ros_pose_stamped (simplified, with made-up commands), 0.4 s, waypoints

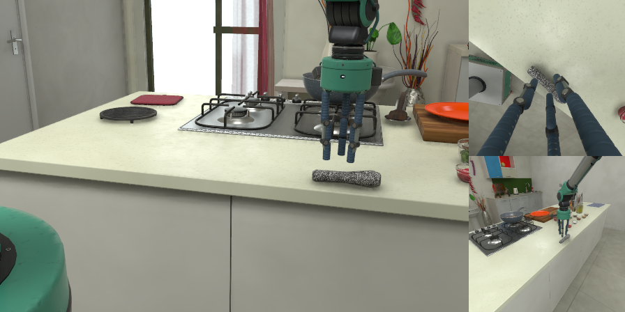R 674 479 66, 0 0 -100, 55 84 0, 42. Camera 232 -411 366, 22 93 -30, 97 -23 1
pose: {position: {x: 0.6738, y: 0.4787, z: 0.0663}, orientation: {x: -0.287, y: -0.958, z: 0.001, w: 0.000}}
gripper: {position: 0.0420}

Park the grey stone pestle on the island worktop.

pose: {position: {x: 0.6907, y: 0.4706, z: 0.0640}, orientation: {x: -0.291, y: -0.957, z: -0.002, w: 0.000}}
gripper: {position: 0.0897}
